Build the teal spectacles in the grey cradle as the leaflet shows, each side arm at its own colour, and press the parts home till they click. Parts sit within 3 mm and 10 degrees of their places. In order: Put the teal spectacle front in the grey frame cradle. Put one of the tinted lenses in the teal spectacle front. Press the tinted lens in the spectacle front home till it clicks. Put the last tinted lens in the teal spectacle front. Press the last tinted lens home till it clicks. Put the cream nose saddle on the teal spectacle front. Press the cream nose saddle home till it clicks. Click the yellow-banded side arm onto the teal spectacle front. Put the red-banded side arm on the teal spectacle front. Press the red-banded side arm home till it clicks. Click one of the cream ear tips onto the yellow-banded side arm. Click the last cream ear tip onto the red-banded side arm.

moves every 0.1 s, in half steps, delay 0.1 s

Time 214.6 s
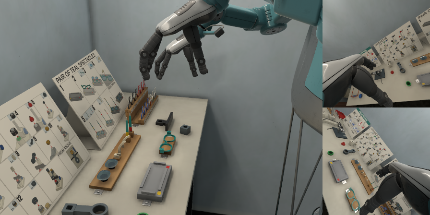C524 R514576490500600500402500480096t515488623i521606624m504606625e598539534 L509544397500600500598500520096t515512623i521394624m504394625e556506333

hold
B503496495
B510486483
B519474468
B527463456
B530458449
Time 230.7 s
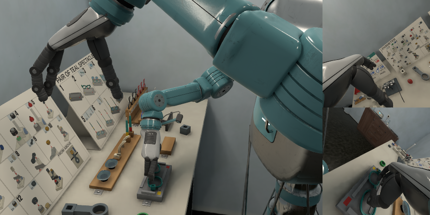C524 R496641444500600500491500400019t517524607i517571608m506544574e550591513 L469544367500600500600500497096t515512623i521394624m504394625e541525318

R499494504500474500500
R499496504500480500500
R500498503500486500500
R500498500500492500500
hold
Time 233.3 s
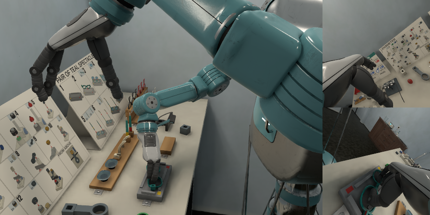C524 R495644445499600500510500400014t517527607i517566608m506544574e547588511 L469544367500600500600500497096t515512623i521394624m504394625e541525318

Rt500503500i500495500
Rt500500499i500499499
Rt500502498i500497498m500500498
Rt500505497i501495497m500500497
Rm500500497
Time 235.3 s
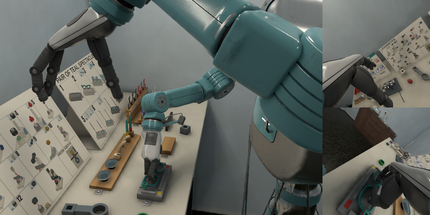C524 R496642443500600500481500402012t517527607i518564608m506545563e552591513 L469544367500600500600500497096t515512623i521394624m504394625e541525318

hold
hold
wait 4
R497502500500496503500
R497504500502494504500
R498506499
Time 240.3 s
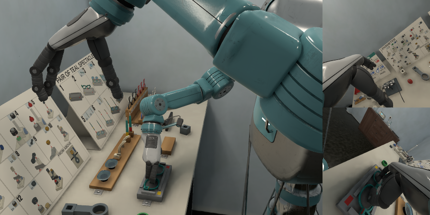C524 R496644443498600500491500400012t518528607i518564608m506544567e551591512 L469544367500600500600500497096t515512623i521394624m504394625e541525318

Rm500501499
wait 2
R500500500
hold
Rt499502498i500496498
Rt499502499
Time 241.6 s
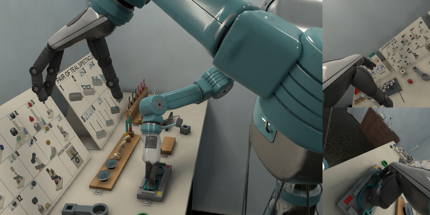C524 R496645443498600500492500400012t518528607i517564608m506544567e550591512 L469544367500600500600500497096t515512623i521394624m504394625e541525318

hold
Rt500501499i500498499
Rt500499500i500501500
hold
Rt500498500i500502500
Rt500497500i500503500
Rt499496500i499504500
hold
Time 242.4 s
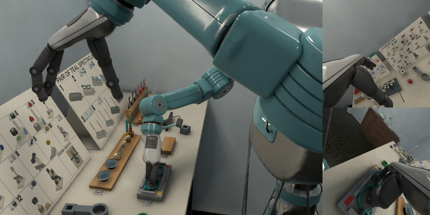C524 R496645443498600500492500400015t518526607i517567608m506544567e551591512 L469544367500600500600500497096t515512623i521394624m504394625e541525318

Rt500499500m500500502
Rt500501500m500500505
Rm500500505
hold
Ri500500499m500500502
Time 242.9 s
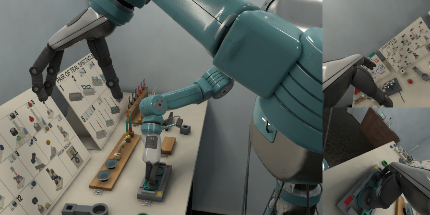C524 R496645443498600500492500400018t517524607i517569608m506544572e550591512 L469544367500600500600500497096t515512623i521394624m504394625e541525318

Rt500500499m500500502
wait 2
R500488500m500500501
R500474500
R497466500500502500500
R494466501500506500500
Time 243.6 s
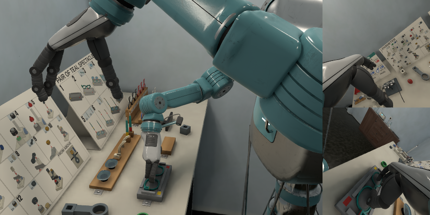C524 R496641443498600500492500400018t517524606i517569607m506543574e550590513 L469544367500600500600500497096t515512623i521394624m504394625e541525318

R487474500500516500500
R482484501500524500500t500497500i500503500
R474492501500530500500t499493501i499508500
R472498501500536500500
R472500501500538500500
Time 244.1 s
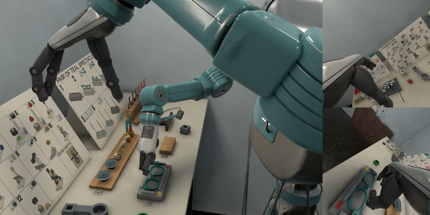C524 R491636443498600500472500404025t517519607i516575608m506543574e550591512 L469544367500600500600500497096t515512623i521394624m504394625e541525318

R472498501500538500500
R470498500500538500500t500499500
R470500500500540500500
R470500500500540500500
R472500501499538502500
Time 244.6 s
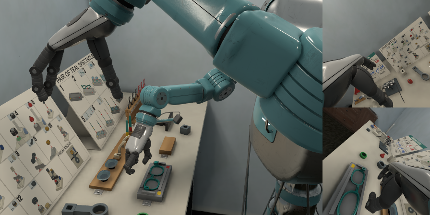C524 R484636443499600501443500418029t516517607i516577607m506543574e552592509 L469544367500600500600500497096t515512623i521394624m504394625e541525318

R472500501499538502500e497500488
R472500501500538500500e491496488
R469500501500538500500
R470500500500538500500
R472500501500538500500
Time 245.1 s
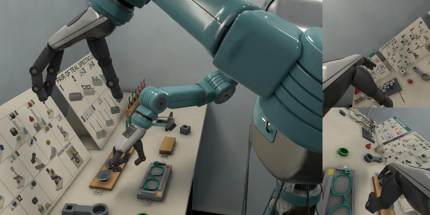C524 R475636443499600500416500445029t516517607i516577607m506543574e551593502 L469544367500600500600500497096t515512623i521394624m504394625e541525318

R472500501500538500500
R470500500500538500500
R470500500500538500500
R472500501502538501500e487490467
R472502501502538501500e476482479
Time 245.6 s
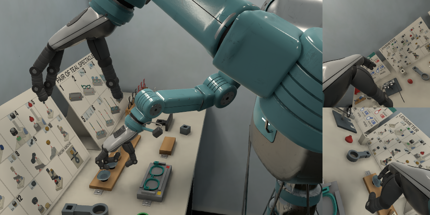C524 R468636444500600500403500474029t516517607i516577607m506543574e550592494 L469544367500600500600500497096t515512623i521394624m504394625e541525318

R470502500500538500500e468474486
R470504500499538502500e464470485
R473506499499536502500e466470482
R476508502500532500500e471472478
R483512502500522500500e479478481
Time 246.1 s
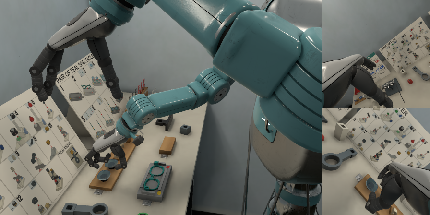C524 R460637444500600500401500511029t516517607i516577607m506543574e540584488 L469544367500600500600500497096t515512623i521394624m504394625e541525318

R489514501500514500500e487486487
Re495494494
hold
hold
hold
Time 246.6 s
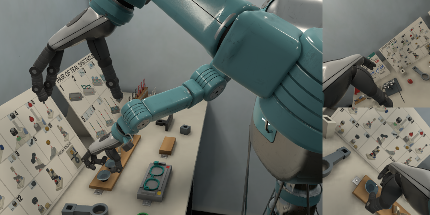C524 R458639444500600500402500520029t516517607i516577607m506543574e539582486 L469544367500600500600500497096t515512623i521394624m504394625e541525318

hold
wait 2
R500510500
R502518501e496496502
R502520501e495494504
R499518502e494496501
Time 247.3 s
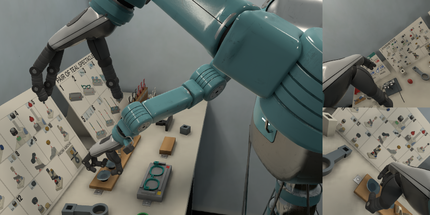C524 R458642444500600500402500520029t516517607i516577607m506543574e538582486 L469544367500600500600500497096t515512623i521394624m504394625e541525318

R500512500e496498499
hold
hold
Rt500504499i500497500
Rt501506499i501495500
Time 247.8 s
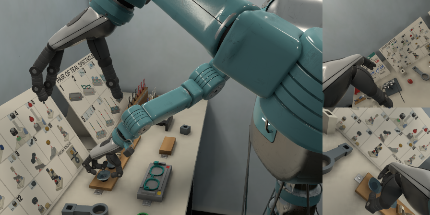C524 R458644444500600500402500520029t516517607i516577607m506543574e538581486 L469544367500600500600500497096t515512623i521394624m504394625e541525318

hold
Rt500503500i500495500
Ri500495500
Rt500501500i501495500
Rt500498500i500499500
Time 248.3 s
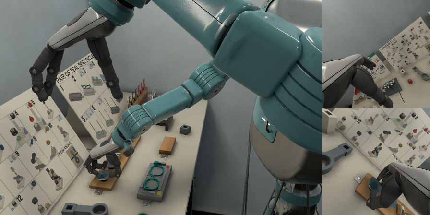C524 R458644444500600500402500520020t517522607i517570608m506543574e538581486 L469544367500600500600500497096t515512623i521394624m504394625e541525318

Rt500501499i500498499m500500498
Rt500504499i500496498m500500497
Rm500500497
Rt501505499i501495499m500500497
Rt500503499i500496499m500500497
Rm500500497
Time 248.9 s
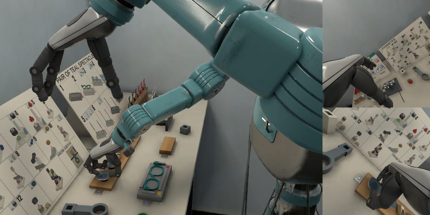C524 R458643444500600500402500520019t517522606i517569607m506544571e538581486 L469544367500600500600500497096t515512623i521394624m504394625e541525318

Rt500503499m500500497
hold
hold
R500490500
R500478500e493496512
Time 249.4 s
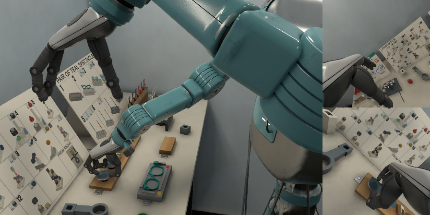C524 R458643444500600500402500520019t517523607i517570608m506544567e538581486 L469544367500600500600500497096t515512623i521394624m504394625e541525318

R501466498e489492521
R508462499e488490526
R528470493t500504499i501495499m500501499e495498529
R547482488t500505498i501494498m500501498e508512529
R571496483e523528525
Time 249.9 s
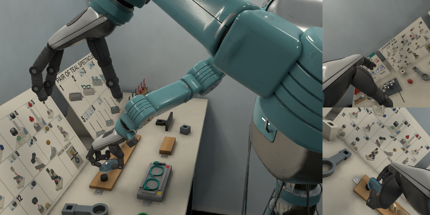C524 R464635443500600500402500520019t517523607i517569608m506544566e537581493 L469545367500600500600500497096t515512623i521394624m504394625e541525318

R587502478t500506498i501493498m500500498e534534521
R595506477
R595508477
R587510478
R575514482
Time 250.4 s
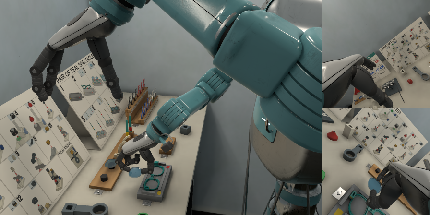C524 R487636437499600500402499520019t517523607i517569608m506544564e547590497 L469544367500600500600500497096t515512623i521394624m504394625e541525318

R550518488m500501499
R526520492
R511514496
hold
hold
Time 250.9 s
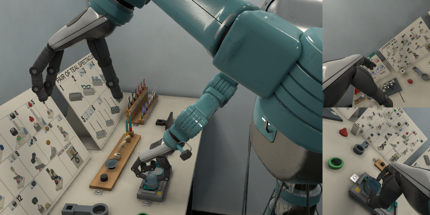C524 R495640435500600500402500520020t517523607i517569608m506545563e551593497 L469544367500600500600500497096t515512623i521394624m504394625e541525318

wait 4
R499508502
R500514503
R500516503e499500502
R500514500t501505498i501495498e497498500
Rt500502499i500498499
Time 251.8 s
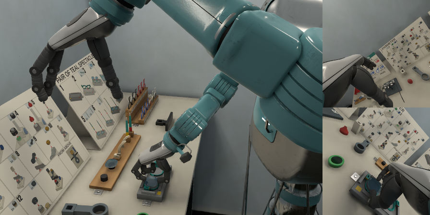C524 R495642436500600500402500520020t517523607i517569608m506545563e551593497 L469544367500600500600500497096t515512623i521394624m504394625e541525318

R500504500t500499500i500501500
hold
Rt500497500i500503500
Rt499497500
Rt499497500i499505500
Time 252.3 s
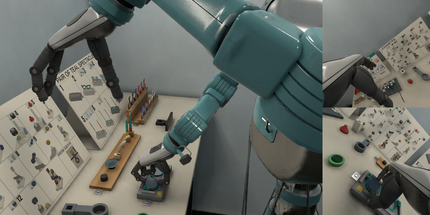C524 R495643436500600500402500520022t517521607i517571608m506545563e551593497 L469544367500600500600500497096t515512623i521394624m504394625e541525318

hold
R500500500i499504500m500500501
R500494500i500501500m500499505
R500488500t500503500i500497500m500498511
Rt501505500i501495500
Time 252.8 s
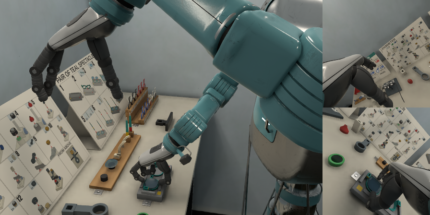C524 R495643436500600500402500520026t516519607i516575608m506544566e551593497 L469545367500600500600500497096t515512623i521394624m504394625e541525318

R500498500500502500500i501495500
R500500500i500495500
Ri500495500
Rt500501500
Rt500503500
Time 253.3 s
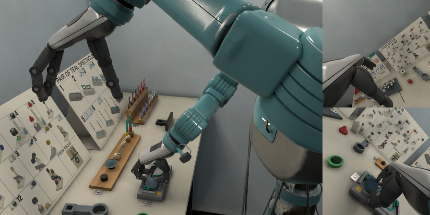C524 R495642436500600500402500521017t517524607i517567608m506543574e551593497 L469544367500600500600500497096t515512623i521394624m504394625e541525318

Rt500504500i500499500
Rt500501499i501498499
Rt500501500i500499500
Rt500500499i500499499
Rt500503499i500497499m500500498
Rt500501500i500501500m500500501
Rm500500501
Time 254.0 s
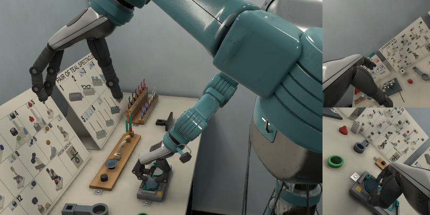C524 R495642436500600500402500521010t517529606i518564607m506543573e551593497 L469544367500600500600500497096t515512623i521394624m504394625e541525318

hold
hold
R500502500
R500506500
R500510500
R501510498
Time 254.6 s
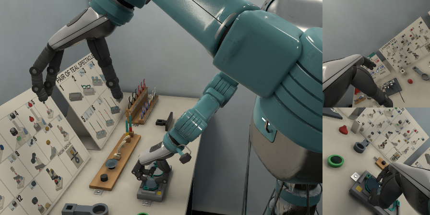C524 R495643436500600500402500521012t517528606i518566607m506543574e551593497 L469544367500600500600500497096t515512623i521394624m504394625e541525318

R501510498
R501514498
R501518498i500500501
R501522498t501499501
hold
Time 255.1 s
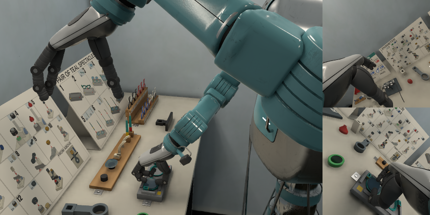C524 R495644436499600500402499521012t516528605i518566606m506543574e551593497 L470544367500600500600500497096t515512623i521394624m504394625e541525318

Ri500500503
R502520501t502501501i500500501
Rt501503500i500498500m500500498
Rt501505500i500497500m500500497
R501518498t501504500
R503502500t501502501i500498501m500500499
R502484501t501498502i499501502m500500502
R499466502t500495502i499504502
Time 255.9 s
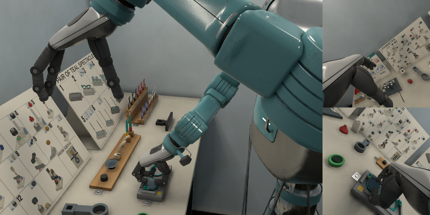C524 R495644435500600500402500521008t516531605i518564606m506543572e552593497 L469544367500600500600500497096t515512623i521394624m504394625e541525318

R494454505t500495501m500500502
R478464516e479486514
R458480531t500497500i500502500
R436492547t499493500i499507500
R423500557t498491501i499509500
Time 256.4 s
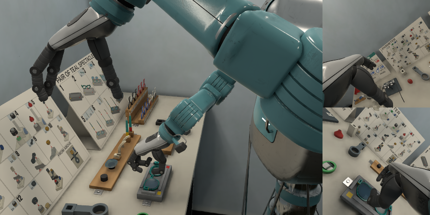C524 R490636439500600500402500521016t517525606i517568608m506543574e548591500 L469544367500600500600500497096t515512623i521394624m504394625e541525318

R414502563t499493500
R413502564
R418504561e471472521
R429508554e473474515
R449516537
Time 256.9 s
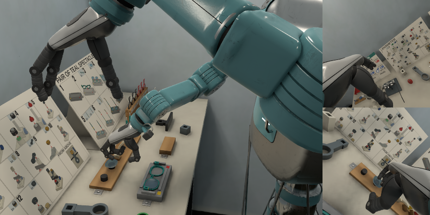C524 R469636455500600500402500521029t516517607i516577608m506543574e541585505 L469544367500600500600500497096t515512623i521394624m504394625e541525318

R473520519
R491514506
R498504503
R500500500500498500500
hold
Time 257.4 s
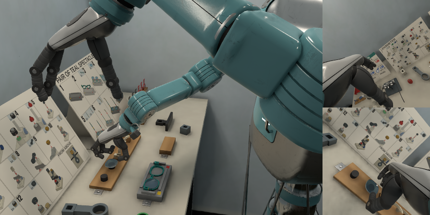C524 R461639460500600500402500521029t516517607i516577608m506543574e538583506 L469544367500600500600500497096t515512623i521394624m504394625e541525318

hold
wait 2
R502508501
R502518501
R501522498
R501518498
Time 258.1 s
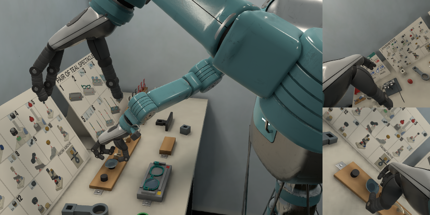C524 R462642460500600500402500520029t516517607i516577608m506543574e539583505 L469544367500600500600500497096t515512623i521394624m504394625e541525318

R500510500
hold
hold
R500500500t500502500i500497500
Rt501505500i501495500
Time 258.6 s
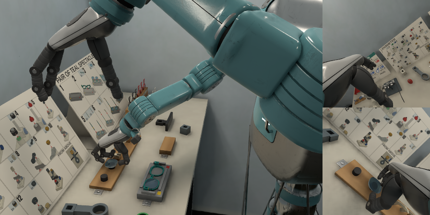C524 R462643460500600500402500520029t516517607i516577608m506543574e539583505 L469544367500600500600500497096t515512623i521394624m504394625e541525318

Ri501495500
Rt501504500i501495500
Ri500495500
Rt500502500i500495500
Rt500498499i500499499
